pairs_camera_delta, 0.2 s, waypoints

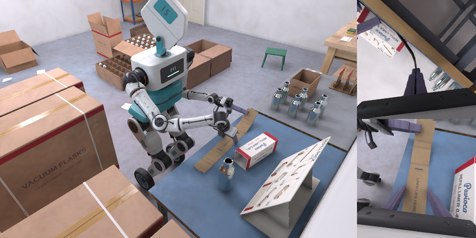R 296 115 1391, 35 45 82, 75 40 -54, 73. L 429 -40 1514, 75 40 -53, 46 27 85, 2. Base. Camera 968, -2 -79 -61

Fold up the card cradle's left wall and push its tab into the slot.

R: position x=+0 y=+0 z=+0 rotation rx=+0.2 ry=+0.1 rz=-0.1 grip=-10 | L: position x=-13 y=-8 z=-25 rotation rx=+16.6 ry=+8.9 rz=-12.0 grip=-2 | base forward=+0 left=+0 turn_left=+0.0
